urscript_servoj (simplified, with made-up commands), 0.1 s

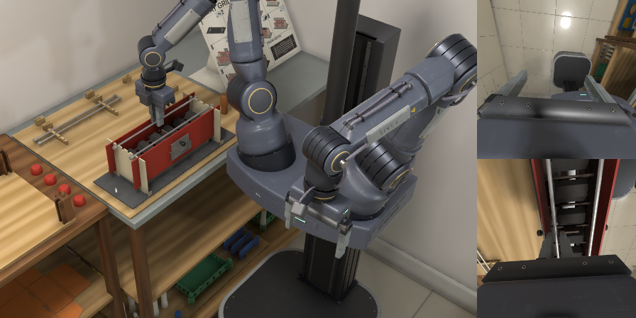R joints 25 -8 -26 128 -23 46 143, 194 -435 137, 0 0 -100, 0 100 0, 12. L joints -11 6 -1 103 -20 76 17, 386 222 276, 0 0 -100, 0 -100 0, 110. Torso joints 528. Base. Camera 1134 625 1178, -59 -48 -64, -64 77 2
right: servoj([0.4401, -0.1359, -0.4594, 2.2280, -0.3948, 0.7942, 2.4875])
right: rq_move(227)
left: servoj([-0.2004, 0.1091, -0.0100, 1.7975, -0.3535, 1.3205, 0.2937])
left: rq_move(0)
set_torso([0.528])
set_base([0.000, 0.000, 0.0000])

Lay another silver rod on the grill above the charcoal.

right: servoj([0.4309, -0.1931, -0.4269, 2.1976, -0.4026, 0.8877, 2.5052])
